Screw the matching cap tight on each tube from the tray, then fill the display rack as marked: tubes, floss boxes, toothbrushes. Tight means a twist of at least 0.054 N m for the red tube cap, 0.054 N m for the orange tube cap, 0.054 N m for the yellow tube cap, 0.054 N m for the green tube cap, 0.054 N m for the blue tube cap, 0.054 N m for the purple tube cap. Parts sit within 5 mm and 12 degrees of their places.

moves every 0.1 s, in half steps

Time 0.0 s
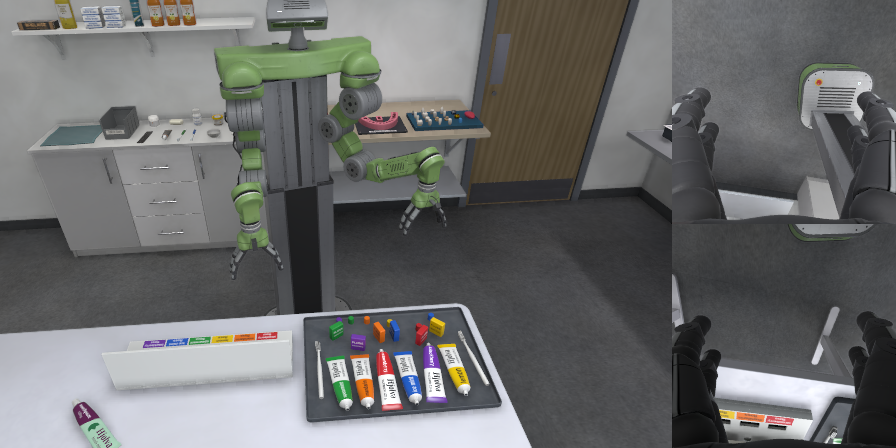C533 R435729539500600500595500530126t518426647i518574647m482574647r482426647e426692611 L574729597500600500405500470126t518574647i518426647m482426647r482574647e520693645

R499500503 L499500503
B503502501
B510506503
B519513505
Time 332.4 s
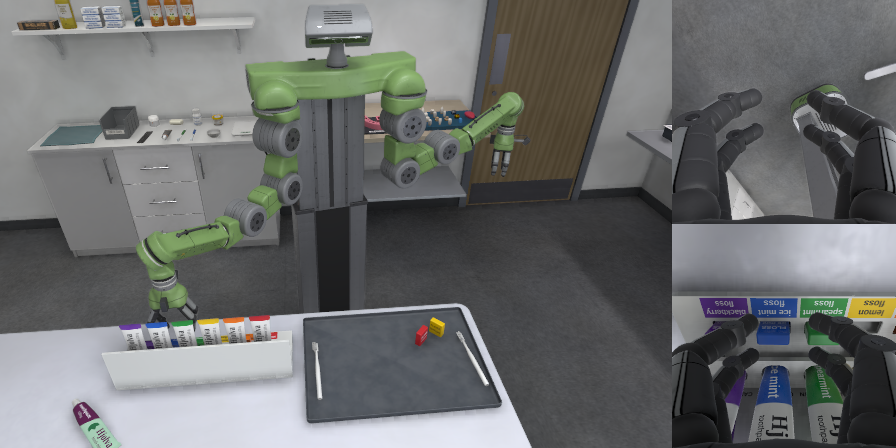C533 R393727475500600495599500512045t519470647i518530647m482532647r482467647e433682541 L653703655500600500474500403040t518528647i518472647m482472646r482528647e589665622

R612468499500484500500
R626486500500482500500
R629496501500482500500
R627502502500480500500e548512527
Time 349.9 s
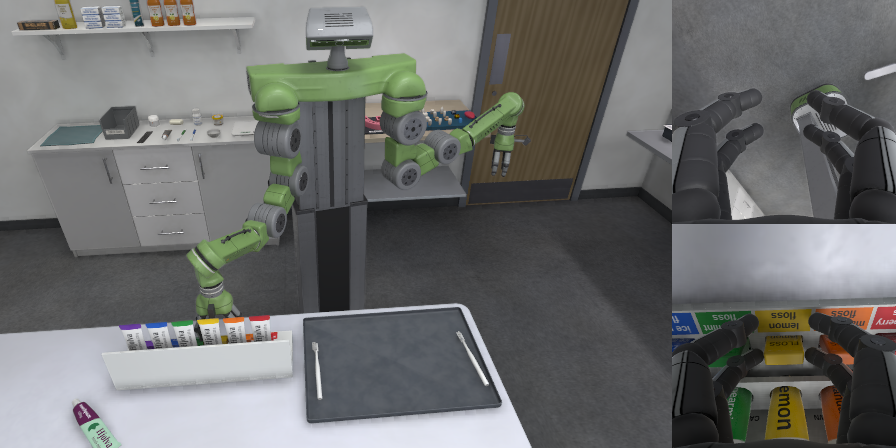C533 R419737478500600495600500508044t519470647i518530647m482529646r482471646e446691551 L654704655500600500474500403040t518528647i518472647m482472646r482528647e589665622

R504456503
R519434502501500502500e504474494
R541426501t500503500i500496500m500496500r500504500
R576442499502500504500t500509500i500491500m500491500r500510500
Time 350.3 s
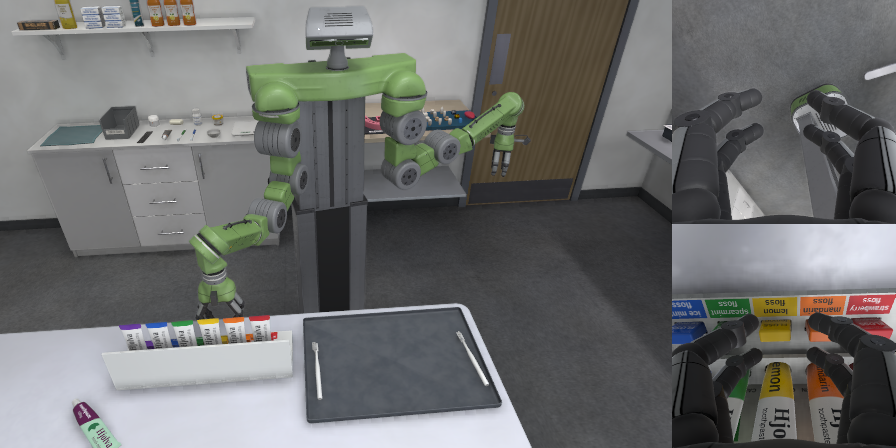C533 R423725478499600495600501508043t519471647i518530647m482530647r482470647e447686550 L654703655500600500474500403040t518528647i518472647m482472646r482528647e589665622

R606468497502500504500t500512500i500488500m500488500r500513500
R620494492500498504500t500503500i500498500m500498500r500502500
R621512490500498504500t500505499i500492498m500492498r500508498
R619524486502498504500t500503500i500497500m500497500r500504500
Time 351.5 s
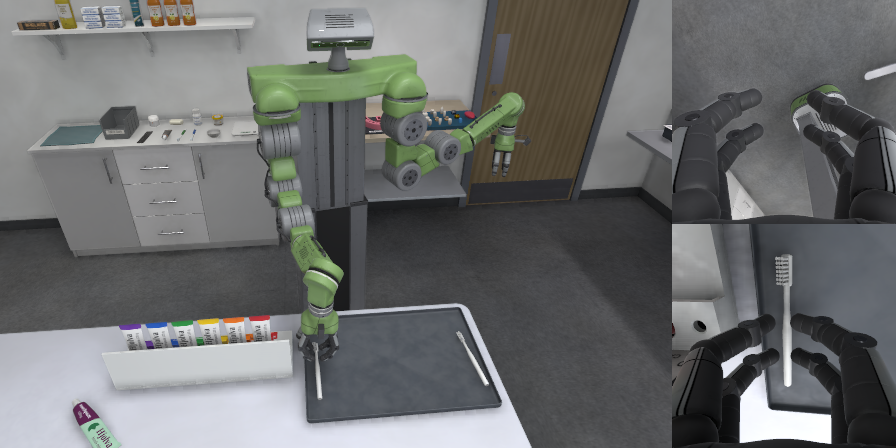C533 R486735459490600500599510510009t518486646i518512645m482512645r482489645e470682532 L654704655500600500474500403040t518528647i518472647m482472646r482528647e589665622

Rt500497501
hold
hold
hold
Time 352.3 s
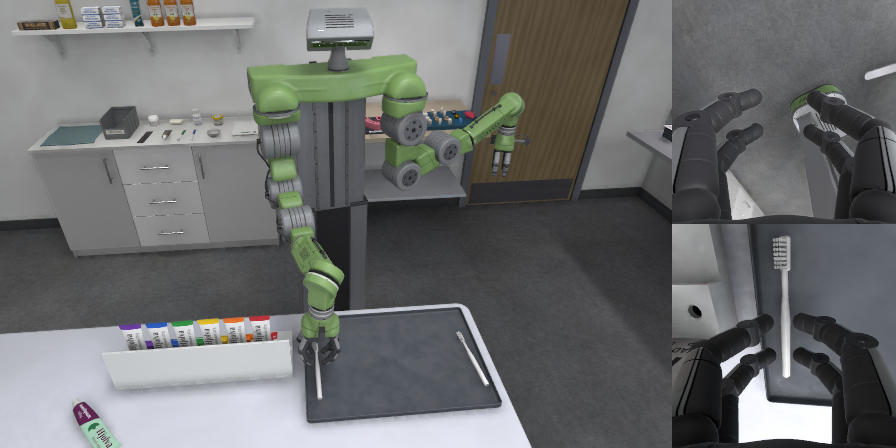C533 R486735457491600499599509510016t518484646i518516646m482516646r482484647e470682531 L654704655500600500474500403040t518528647i518472647m482472646r482528647e589665622

hold
R496502502
R495520503500502496500
R495538503501502493500
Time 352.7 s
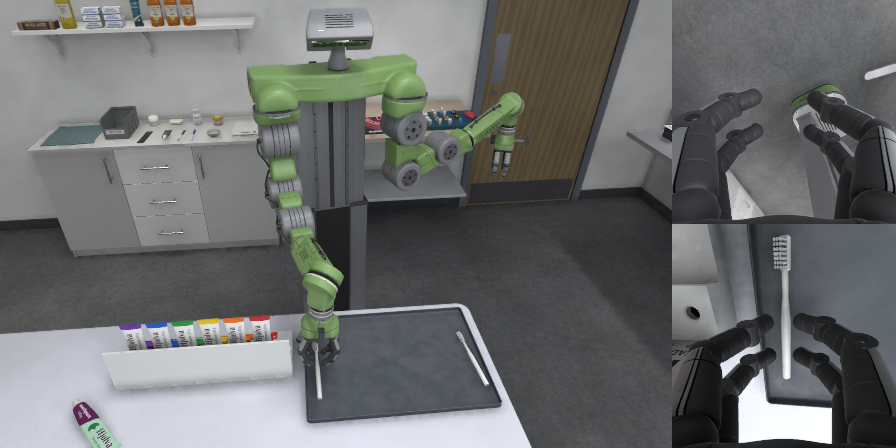C533 R486737457492600499599508510016t518484646i518516646m482516646r482484647e469683531 L654704656500600500474500403040t518528647i518472647m482472646r482528647e589665622

R495542503
R496534502
R496524502
R498516501499500498500t500502500i500497500m500498500r500503500
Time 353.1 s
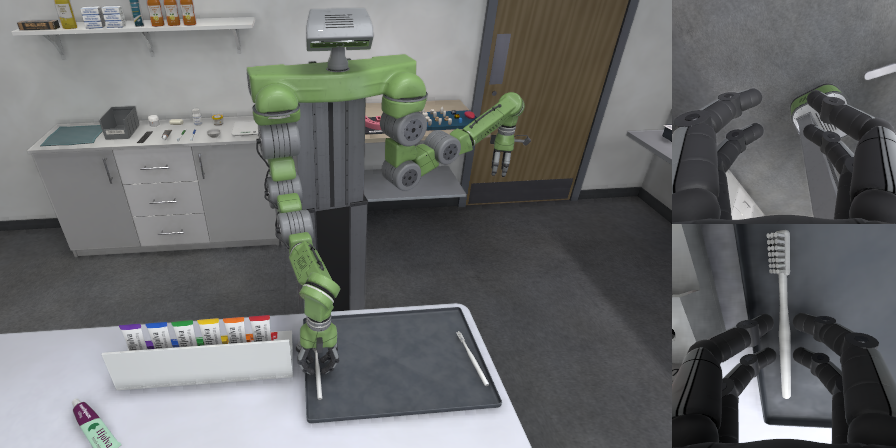C533 R486744457494600500599506509016t518484646i518516646m482516646r482484647e469686531 L654704655500600500474500403040t518528647i518472647m482472646r482528647e589665622

R498508501t500505500i500495500m500495500r500505500
R498504501r500505500
Rt500505500i500495500m500495500r500506500
Rt500505500i500495500m500495500r500503500
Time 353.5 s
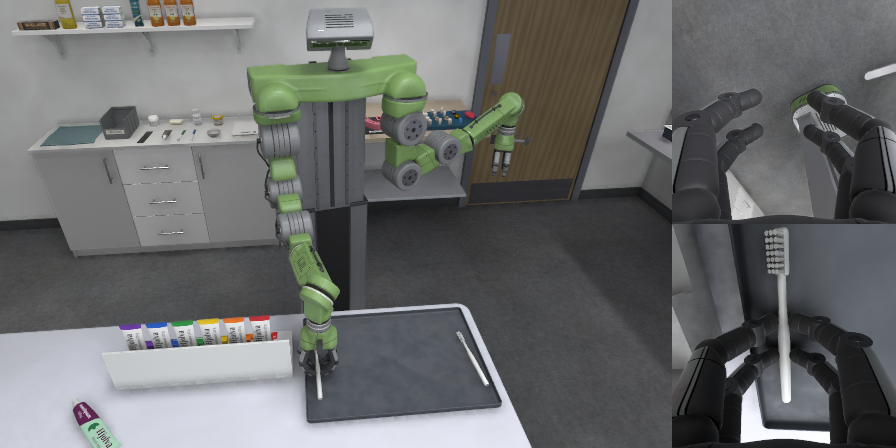C533 R486745457495600499599505509007t518489646i518512646m482513647r482488647e468686531 L654704656500600500474500403040t518528647i518472647m482472646r482528647e589665622

Rt500505500i500495500m500501500r500500499
Rt500502498i500496498m500496498r500506497
Rt500506496i500489495m500489495r500513494
Rt500511494i500483491m500482491r500519491
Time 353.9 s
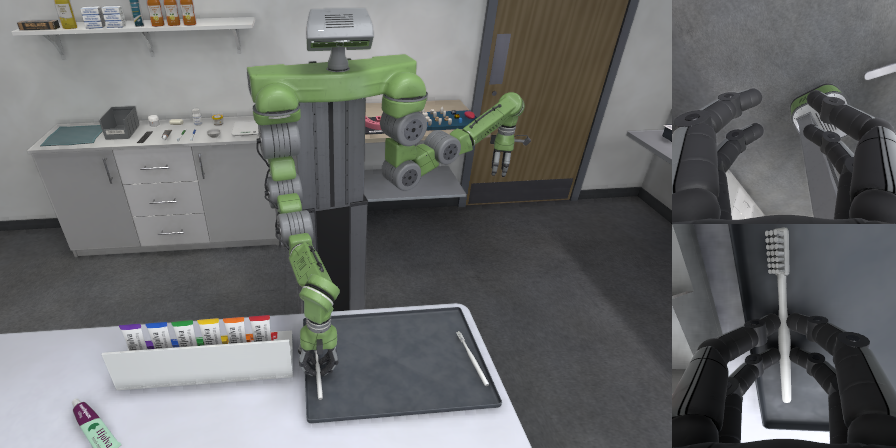C533 R486746457495600499599505509004t518490646i518510646m482512646r482489646e468686531 L654704655500600500474500403040t518528647i518472647m482472646r482528647e589665622

Rt500512495i500483492m500481492r500519492
hold
R497496504m500482492
R497480504
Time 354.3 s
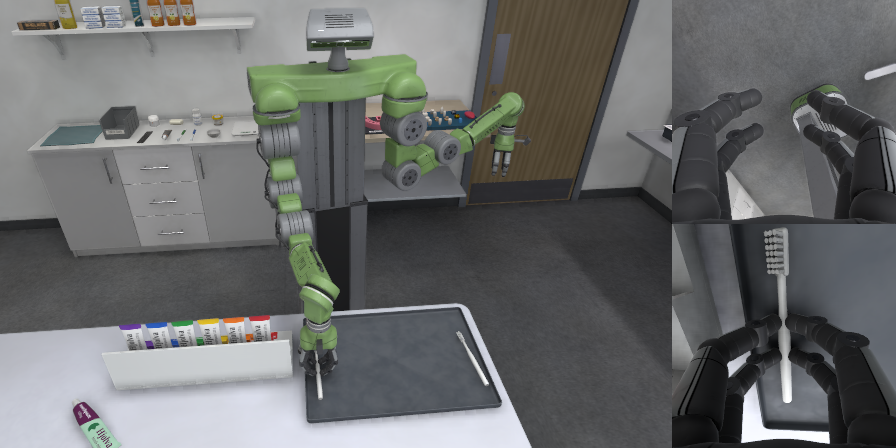C533 R486745457495600499599505509002t518491646i518509646m482511646r482490646e468687532 L654704655500600500474500403040t518528647i518472647m482472646r482528647e589665622

R498454501
R496422500500502500500
R492398502500506500500
R481382503499522498500e494444492
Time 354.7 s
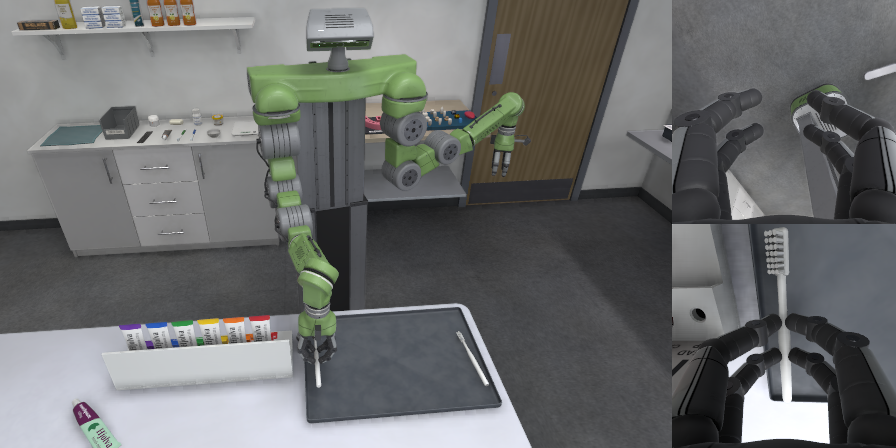C533 R485731457495600499600505507002t518491646i518509646m482511646r482490646e468680531 L654704655500600500474500403040t518528647i518472647m482472646r482528647e589665622

R469376505498540496500
R450376508495552496500
R431386511492560493500
R411400514484568486500
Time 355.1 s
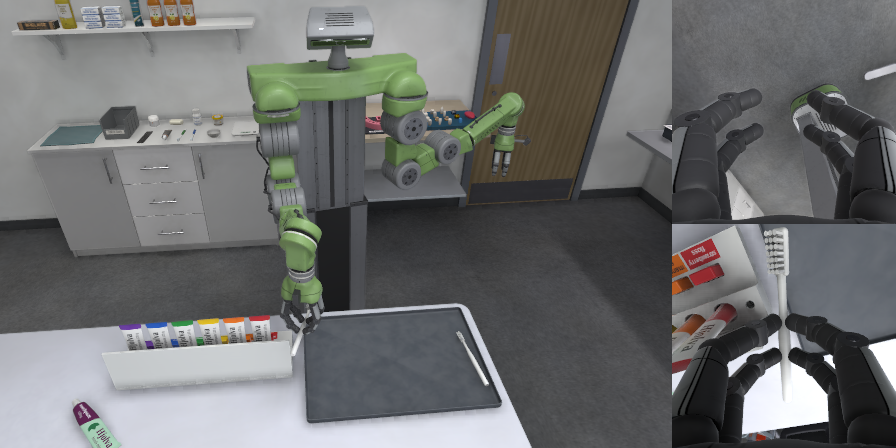C533 R476705458498600496596501472002t518491646i518509646m482511646r482490646e464666533 L654704655500600500474500403040t518528647i518472647m482472646r482528647e589665622

R395420518474572480500
R383440522468574474500
R378460520466576468500
R378476520467574463500
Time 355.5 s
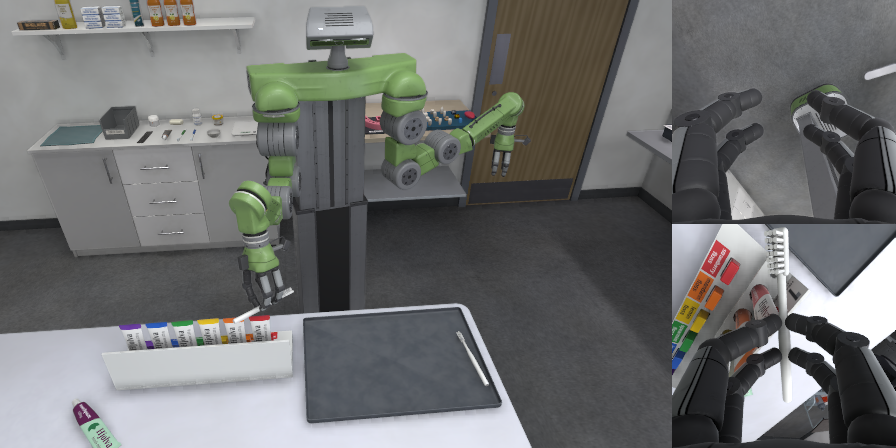C533 R453692461508596472566473430002t518491646i518509646m482511646r482490646e453672544 L654704656500600500474500403040t518528647i518472647m482472646r482528647e589665622

R381490518467570458500
R385500516469568453500
R387506516470564450500
R390512514472560445500
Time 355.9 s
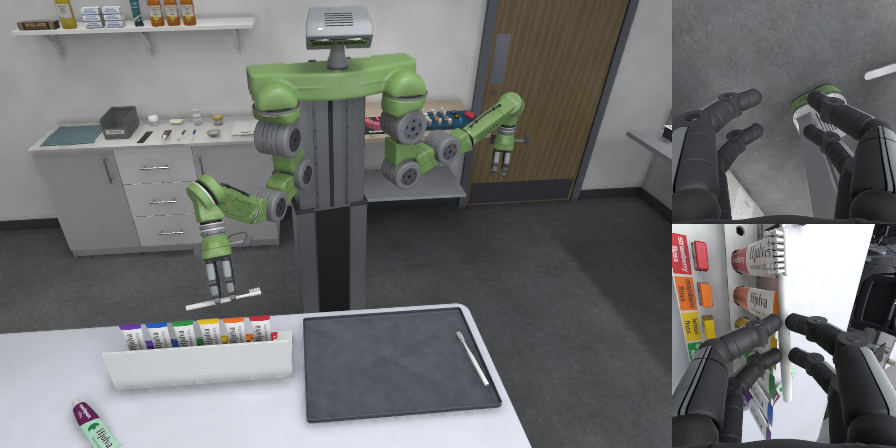C533 R428690464518581444510442419002t518491646i518509646m482511646r482490646e446682557 L654704656500600500474500403040t518528647i518472647m482472646r482528647e589665622

R389516512472556440500
R388522510470552437500
R388526510471550434500
R385530508473544431500
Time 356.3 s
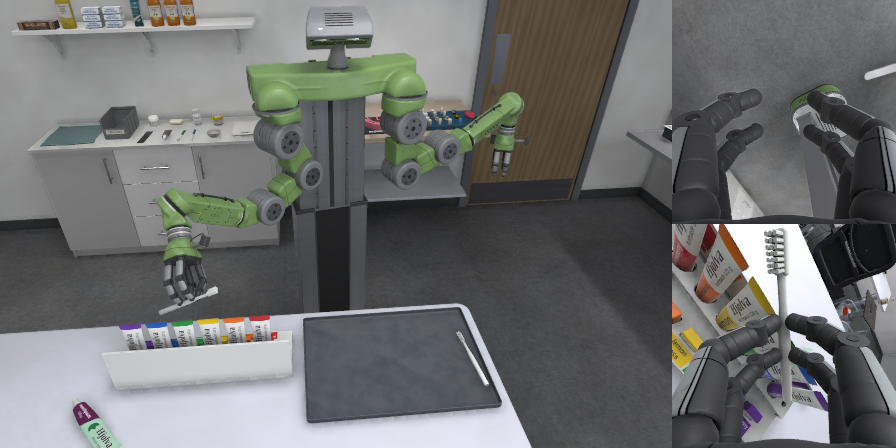C533 R405694466524556421451436441002t518491646i518509646m482511646r482490646e442688564 L654704656500600500474500403040t518528647i518472647m482472646r482528647e589665622

R383534504472538429500
R380540499471530427500
R377546493473524426500
R378550482475518430500
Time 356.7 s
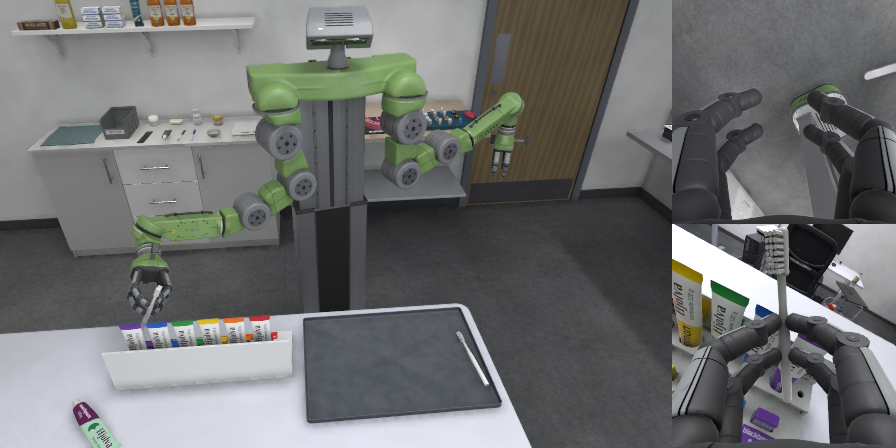C533 R379701466526524407412466467002t518491646i518509646m482511646r482490646e430691562 L654704656500600500474500403040t518528647i518472647m482472646r482528647e589664622

R387554468479512437500
R418554450483506450500
R456546437489504465500
R487528453495502482500
